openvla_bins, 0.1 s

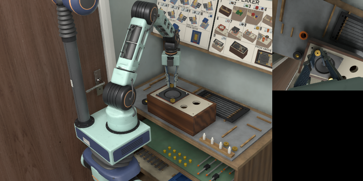R 197 -42 1892, 7 86 51, 97 6 -23, 22. Base. Camera 1090, -7 -86 -51

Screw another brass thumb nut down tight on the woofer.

128 128 128 131 163 148 33 128 128 128
